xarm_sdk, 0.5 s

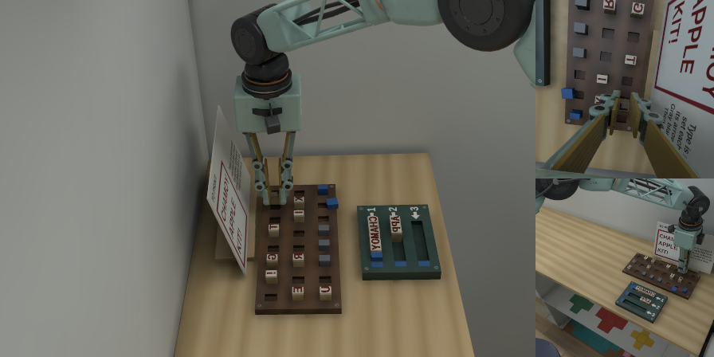R 719 738 943, -1 0 -100, 0 100 0, 19. Base. Camera -440 648 1850, 80 7 -60, 4 -100 -6
arm.set_servo_cartesian([718.8, 737.6, 942.6, 180.0, -0.4, 179.9])
arm.set_gripper_position(91)
base.move(0.0, 0.0, 0.0)

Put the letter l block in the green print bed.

arm.set_servo_cartesian([683.5, 669.6, 964.3, 180.0, -0.5, 179.9])
arm.set_gripper_position(54)
base.move(-0.2, 0.1, 0.0)
